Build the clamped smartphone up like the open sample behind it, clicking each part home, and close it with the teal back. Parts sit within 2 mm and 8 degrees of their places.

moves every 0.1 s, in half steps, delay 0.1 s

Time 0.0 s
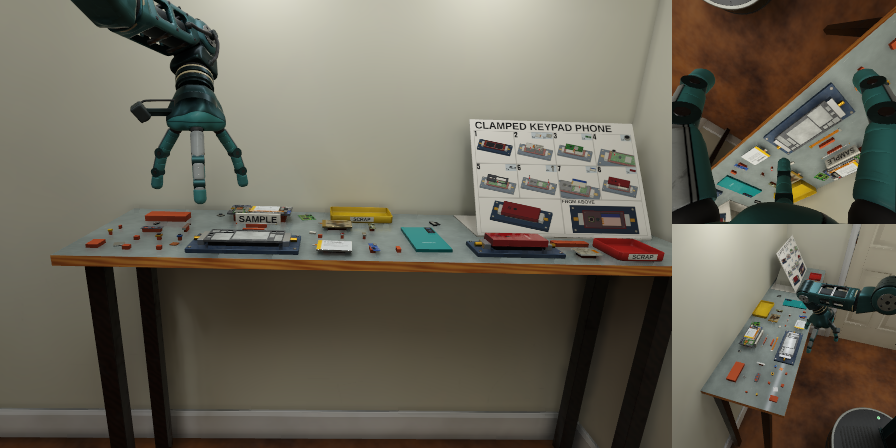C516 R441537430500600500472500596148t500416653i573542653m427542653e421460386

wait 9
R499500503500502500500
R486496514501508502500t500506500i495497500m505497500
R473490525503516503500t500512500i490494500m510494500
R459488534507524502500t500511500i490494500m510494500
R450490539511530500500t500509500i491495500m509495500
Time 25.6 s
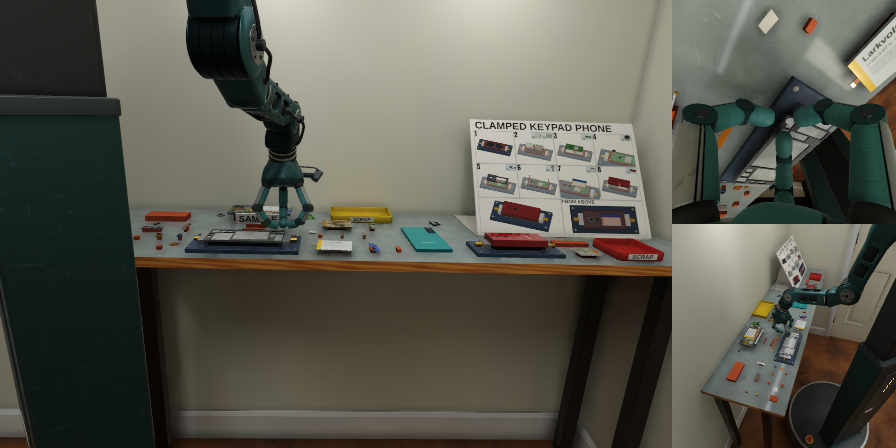C516 R471569474503597476510476404023t500480637i517510636m483510637e459483411

R500510500
R500508500
hold
hold
Rt500503500i498499500m501499501
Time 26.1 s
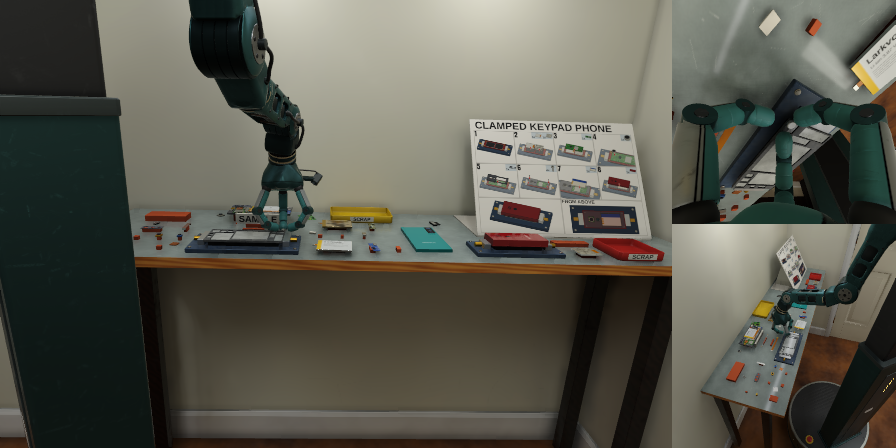C516 R471570474503597475510474404023t500480637i517510636m484509636e460483412

Rt500505500i496498500m503498501
hold
Rt500504500i496498500m503498501
Rt500503500i496498500m503498501
Rt500501499i498499499m501499500
Rt500503498i496497497m504498498
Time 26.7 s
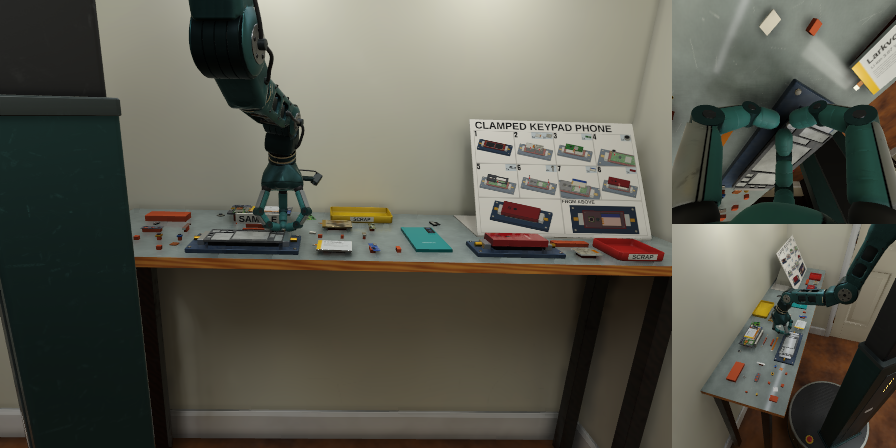C516 R471570474503597475510474404012t500486637i513507636m487507636e460483412

R502502499i495497496m505497497
Rt500503498
hold
hold
hold
R500484500500498500500
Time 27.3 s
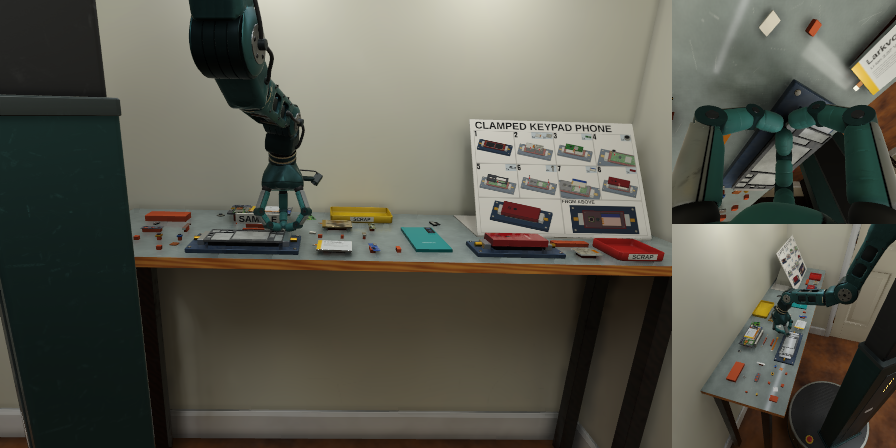C516 R471570474503597475510474404009t500490634i512507636m488507635e460483412

R503470501500496500500
R508468505500488500500
R512474510501478497500
R519478517501468497500
R522484520501462496500
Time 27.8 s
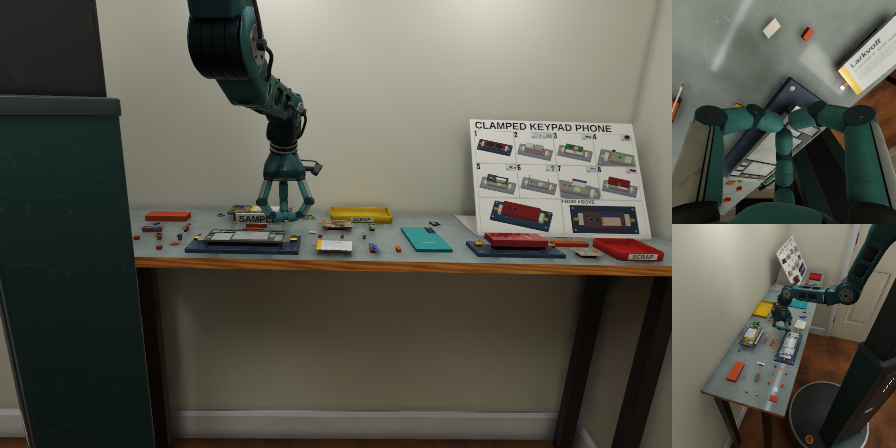C516 R473564475507597476519475405009t500490634i512507636m488507636e460483411

R525486521501458496500
R524486519500460494500
R523484517498462494500
R523486517496462495500
R523486517496460495500
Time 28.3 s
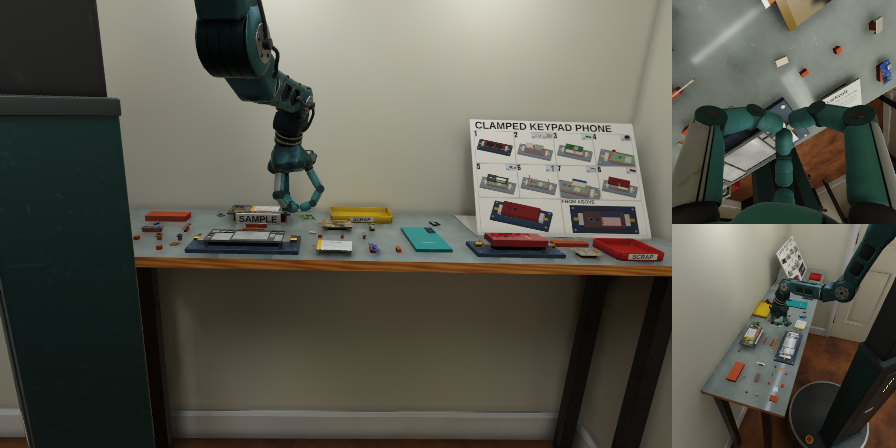C516 R479560480519596480550473418009t500490634i512507636m488507636e461482415

R523488517496460495500
R525486516496462495500
R524488514493462494500
R522488513492462495500
R521488511490462495500
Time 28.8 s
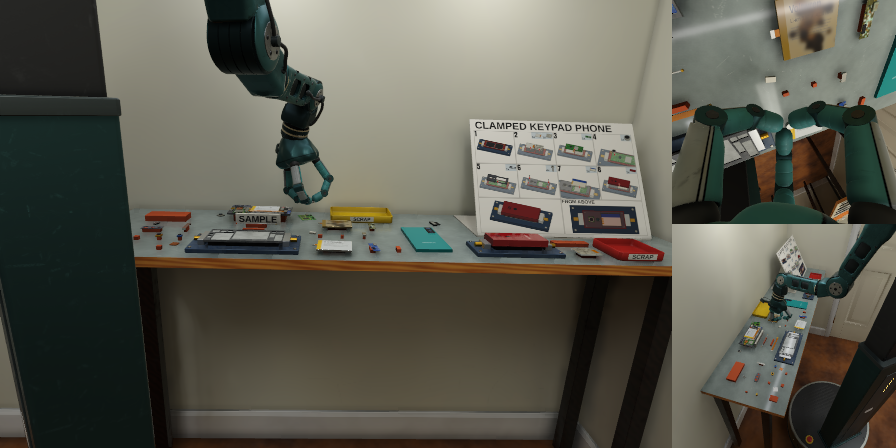C516 R486557485530594485575467442009t500490634i512507636m488507636e464480421

R521488511489462493500
R521488510489462493500
R520488508490464495500
R519490506488464496500
R518490504485464495500
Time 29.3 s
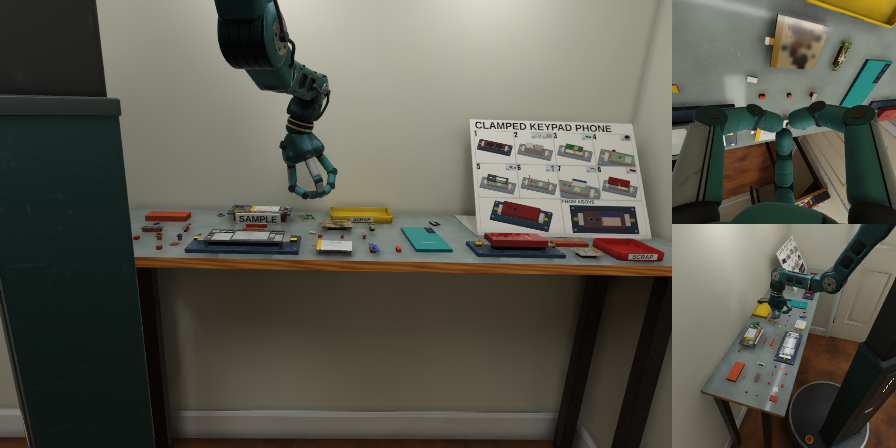C516 R492553487540591489588459475009t500490634i512507636m488507636e466478428

R518490504485464495500
R516490503485464495500
R515492501485464495500
R513492500483464495500
R513492500483464494500
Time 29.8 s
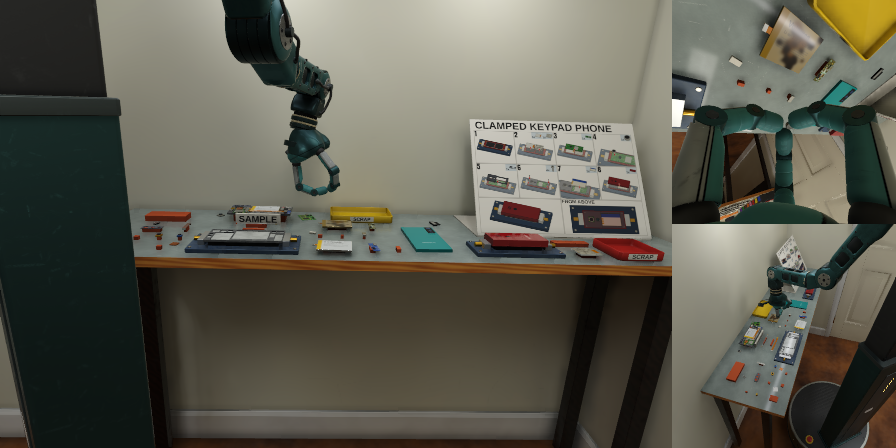C516 R497551488547588492588454511009t500490634i512507636m488507636e467476433

R513490500481464494500
R511492496482464496500
R511492496482466496500
R511494494479466495500
R509494495479466495500
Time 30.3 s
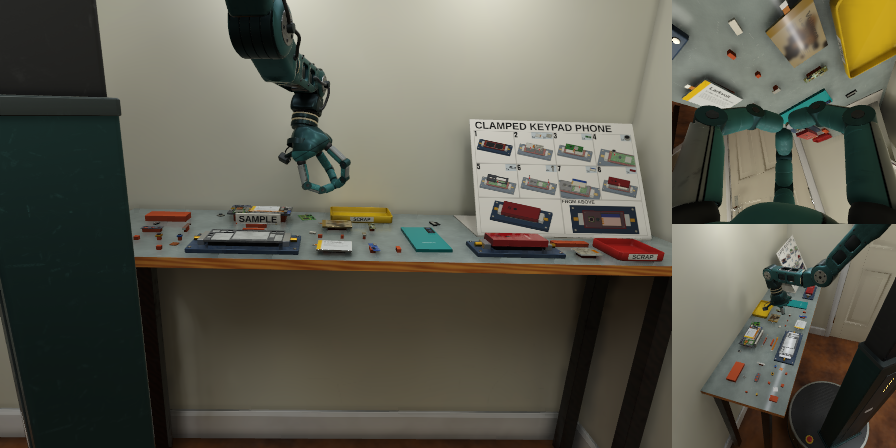C516 R500549488553585494576455547009t500490634i512507636m488507636e467473438

R507494495480466497500
R509494497480466497500
R509494497479466495500
R507494495477468496500
R507494495477468496500
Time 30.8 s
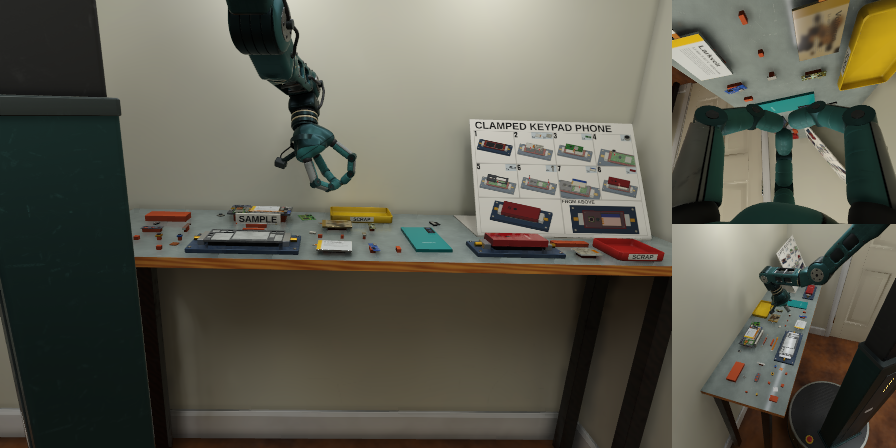C516 R503547487558582496555465576009t500490634i512507636m488507636e466471441

R507494495477468496500
R505496496478468497500
R505496496478468497500
R507496495475468496500
R506496498475468496500
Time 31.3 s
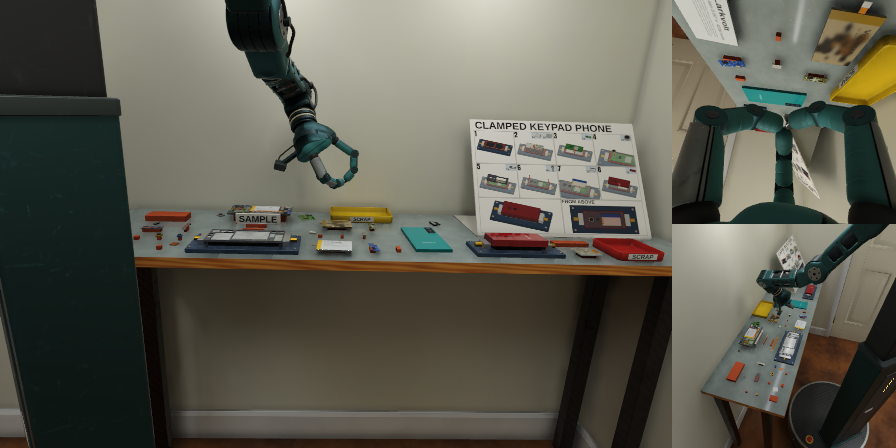C516 R504546486561579497528482594009t500490634i512507636m488507636e464470444

R506496498475468496500
R505496496475468496500
R505496496475468496500
R503496497475468496500
R503496497476468498500
